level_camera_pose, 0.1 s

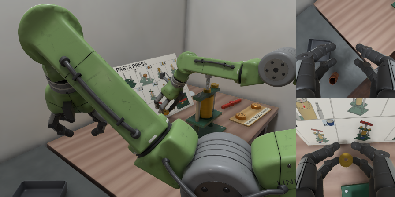R 63 438 935, -32 88 35, 73 0 68, 21, tips 18 -18 146, 18 19 146, -18 20 147, -18 -20 147. L -148 261 473, -5 86 51, 100 0 9, 38, tips 18 27 147, 18 -27 146, -18 -27 146, -18 27 146. Base. Camera 522, 0 39 92, 100 0 0
R516610484468588535573500568021t500500500i500500500m500500500r500500500 L463565368495586551600500509038t500500500i500500500m500500500r500500500 B500500500

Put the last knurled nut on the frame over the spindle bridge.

R516601483468588534573500568021t501500500m500489496r500510496 L463566368495586551600500509039
